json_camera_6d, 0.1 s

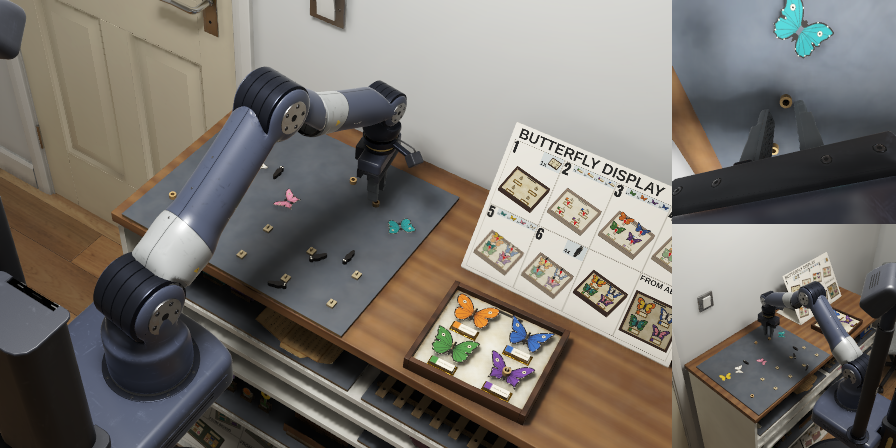R 83 -68 2003, -3 69 73, -42 65 -63, 26. Base. Camera 1443, 3 -69 -72
{"arm": {"position": [0.083, -0.068, 2.003], "rotation": [0.906, 0.326, -0.270, -0.422, 0.651, -0.631], "gripper": 0.026}, "base": [0.000, 0.000, 0.000]}

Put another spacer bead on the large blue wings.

{"arm": {"position": [0.083, -0.063, 2.006], "rotation": [0.906, 0.325, -0.270, -0.422, 0.651, -0.631], "gripper": 0.026}, "base": [0.000, 0.000, 0.000]}
